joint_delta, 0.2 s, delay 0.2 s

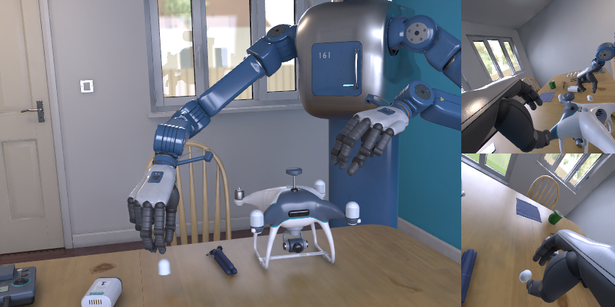R joints 49 30 -54 76 40 -57 20, 895 -190 838, 1 -1 -100, 96 29 1, 48, tips 22 32 176, 34 101 178, 9 101 178, -14 57 94, -30 56 85. L joints 4 51 -20 137 18 -52 56, 623 201 1020, 38 -36 -85, -90 5 -43, 65, tips 21 -23 176, 34 -109 178, 9 -109 178, -14 -57 93, -30 -55 85. Torso joints 449. Camera 1795 621 1283, -82 -54 -18, -54 84 -4

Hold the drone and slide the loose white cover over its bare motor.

R486486497462493534487499t500501500i500500500m500499500r500500500l500500500 L495465475464465524486497t500498500i500502500m500502500r500500501l501500500
